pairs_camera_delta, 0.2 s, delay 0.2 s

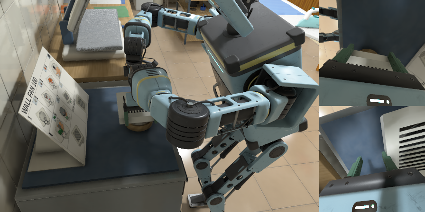R -109 -75 1177, -4 78 62, 17 62 -77, 57. L -69 57 1012, -5 78 62, -98 8 -18, 100. Base. Camera 1630, 4 -78 -62

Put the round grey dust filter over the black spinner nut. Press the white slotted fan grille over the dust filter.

R: position x=+13 y=-17 z=+1 rotation rx=+0.1 ry=+0.1 rz=-0.3 grip=+3 | L: position x=-12 y=-5 z=-19 rotation rx=+0.0 ry=-0.1 rz=-0.1 grip=+1 | base forward=+0 left=+0 turn_left=+0.0
